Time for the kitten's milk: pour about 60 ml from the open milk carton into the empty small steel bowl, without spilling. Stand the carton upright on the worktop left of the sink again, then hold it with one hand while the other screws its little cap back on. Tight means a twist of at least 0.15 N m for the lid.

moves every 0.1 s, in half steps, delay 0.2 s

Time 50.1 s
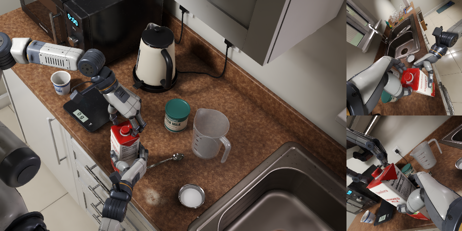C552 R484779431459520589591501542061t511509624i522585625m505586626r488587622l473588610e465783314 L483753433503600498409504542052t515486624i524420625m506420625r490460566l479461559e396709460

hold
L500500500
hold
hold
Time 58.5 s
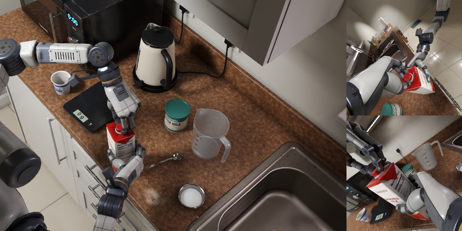C552 R481779433461527588591496542061t513509624i522585625m505585626r487586622l473588610e462785316 L480753435503600497437504578016t516469624i524434625m506442624r490457556l478458551e401714460

L498500500t501504500i500496500m500496500
Lt500510500i500490500m500486500r500501502l500501501
Lt499515500i500486499m501479500r500502506l501503503
Lt499511501i500491500m501480500r500501505l500501504
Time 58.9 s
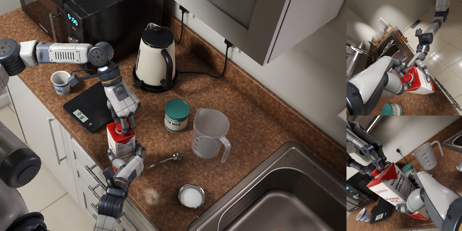C552 R481779433460527588591497542061t513510624i522585625m505586626r487586622l473588610e463785316 L480753435503600497438504578027t517475624i524429626m505435624r490458556l478458551e401714460

Lt499506500i500497500m501492500r500501503l501501506
Lm500500501r500500502
Lm500503501r500500502l501501504
Lr500500502
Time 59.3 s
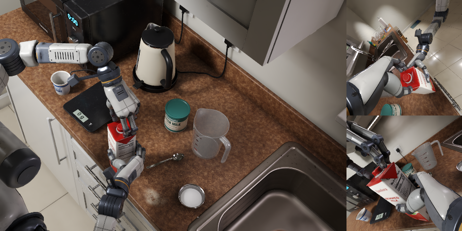C552 R481779433460527588591497542061t514510624i522585625m504586626r487586622l473588610e463785316 L480753435503600497438504578051t516485624i524420625m506419625r490460561l479460557e401714460

Lr500500502
Lr500500502l500500501
Lr500500502
Lr500500502
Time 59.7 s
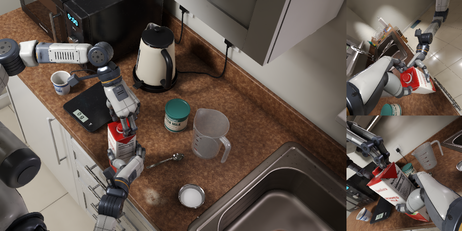C552 R481779433460527588591497542061t514510624i522585625m504586626r487586622l473588610e463785316 L480753435503600497438504578050t515486624i524420625m506421625r490459564l479461559e401714460

hold
Ri498485499r501498500 L500496500
L500490500
L502482500e502482498
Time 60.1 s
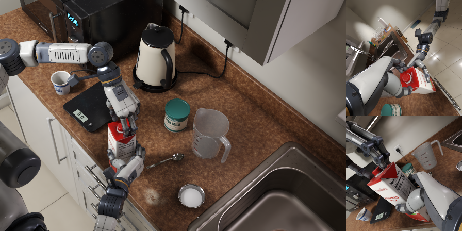C552 R481779433460527588591497542061t514510624i521585625m504586626r487586622l473588610e463785316 L480753435503600497438504578050t515486624i524420625m506421625r490460566l479461560e401714460

L502472500e506480497
L500468502e506484497
L498476502
Rt499525496 L500486500
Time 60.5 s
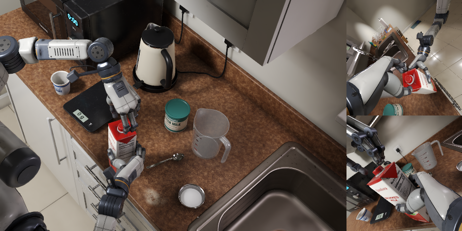C552 R481779433460527588591497542061t515510624i521585625m504585626r488586622l473588610e463785316 L480747435503600497438504578050t515486624i524420625m506421625r490460566l479461560e401711459

hold
hold
L500500502
hold
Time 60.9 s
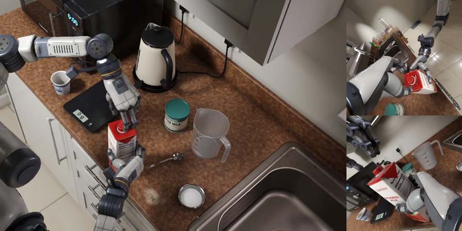C552 R481779433460527588591497542061t514510624i521585625m504585626r488586622l473588610e463785316 L480745435503600497437504578050t515486624i524420625m506421625r490460566l479461560e402710459

Rt499513499i500492500m500496500r500499500l500501500 L496500503
Rt501500500i500500501m500499500r500499500l500501500 L491498506498498498500
Rt500498500i500502500m500502500r500502500l500502499 L478496514495494497500
Rt500497500i500504500m500504500r500505500l500503499 L463492522493488493500
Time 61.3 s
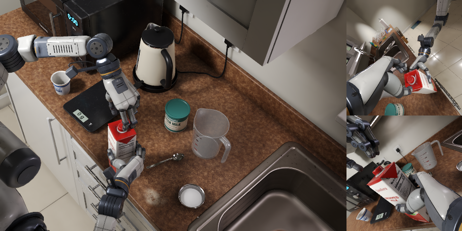C552 R481779433460527588591497542063t514508624i521586626m504586626r488586622l473589609e463785316 L479745435503600497437505578050t515486624i524420625m506421625r490460566l479461560e400710460

Rt499490500i500510500m500511500r500511500l500508497 L448488531490482489500
Rt500479497i500516499m500520499r500519500l500511495 L435484539490478487500
Rt501478496m500516499l499512494 L426484545488476486500e393512501
Rt501489498i500509498l499508496 L428484542486478486500
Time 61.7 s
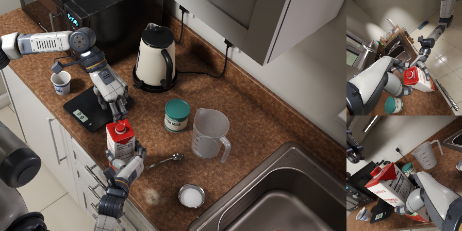C552 R481780433460527588591498542086t514496624i521597626m504598626r488598622l473595607e463785316 L468742442512599491428514568050t515486624i524420625m506421625r490460566l479461560e384713462

R500500500t500499500m500502500 L433484539488478488500
Rt500504501l499505497 L443486534490482489500
Rt500503501 L457490523493488493500
L472496517495492495500
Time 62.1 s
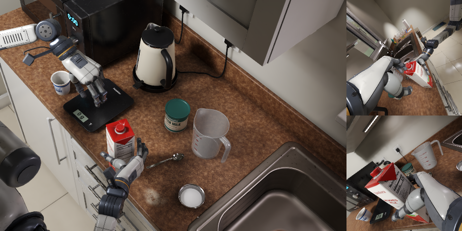C552 R481780433460527588591497542096t515486622i521606624m504607625r488606622l473601604e463784316 L454739450523596485421528554050t515486624i524420625m506421625r490460566l479461560e363716460

L487498508498496498500
L496498503498498500500
hold
hold
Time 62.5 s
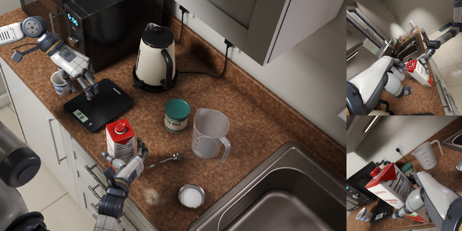C552 R481780433460527588591497542096t515487623i521606624m504606625r488607622l473601604e463784316 L451738452526595484419531550050t515486624i524420625m506421625r490460566l479461560e359717458

hold
hold
R502500498
R503498493
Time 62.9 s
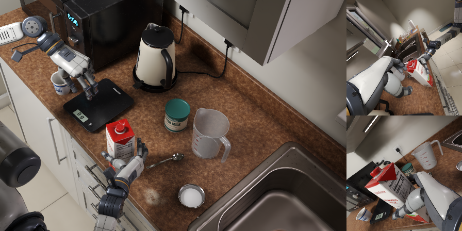C552 R481780433460527588591497542096t515487623i521606624m504606625r488607622l473601604e463784316 L451738452526595483419531550050t515486624i524420625m506421625r490460566l479461560e359717458

R506496489
R507494483
R512492472
R518490463
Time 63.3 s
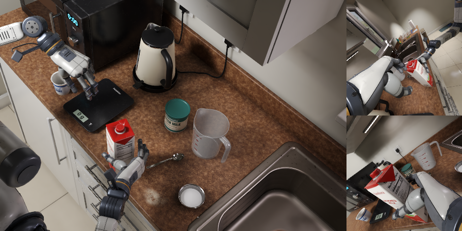C552 R483779430460527588591497542096t515487623i521606624m504606625r488607622l473601604e464784314 L451738452526595483419531550050t515486624i524420625m506421625r490460566l479461560e359717458

R524484451
R527474441
R531464430
R533458428
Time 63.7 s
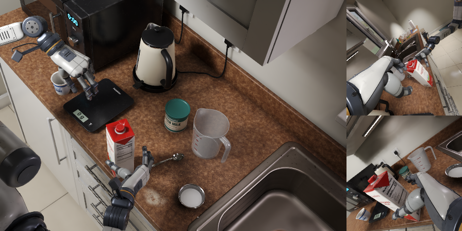C552 R488775420460527588591497542096t515487623i521606624m504606625r488607622l473601604e469779303 L451738452526595483419531550050t515486624i524420625m506421625r490460566l479461560e359717458

R530456434
R525458445
R518470463
R511482478
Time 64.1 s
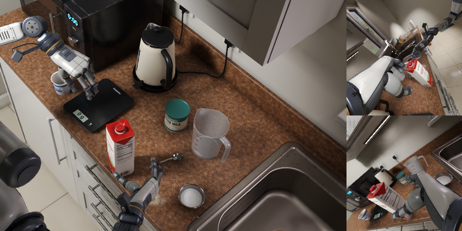C552 R494766405460527588591497542096t515487623i521606624m504606625r488607622l473601604e476766288 L451738452526595483419531550050t515486624i524420625m506421625r490460566l479461560e359717458

R505492491
hold
R500500500
hold
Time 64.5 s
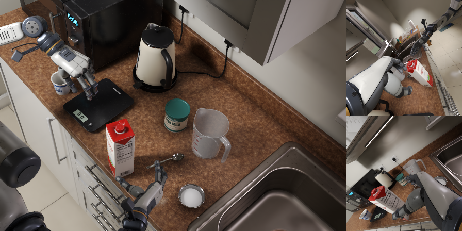C552 R496763402460527588591497542096t515487623i521606624m504606625r488607622l473602604e477762284 L451738452526595483419531550050t515486624i524420625m506421625r490460566l479461560e359717458

R500500500
hold
hold
hold
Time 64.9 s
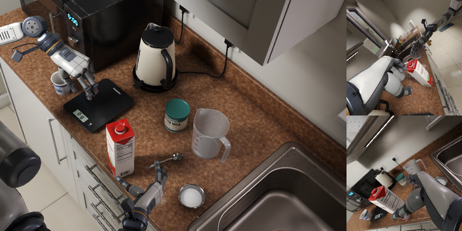C552 R496763402460527588591497542096t515487623i521606624m504606625r488607622l473602604e477762284 L451738452526595483419531550050t515486624i524420625m506421625r490460566l479461560e359717458

hold
hold
hold
hold
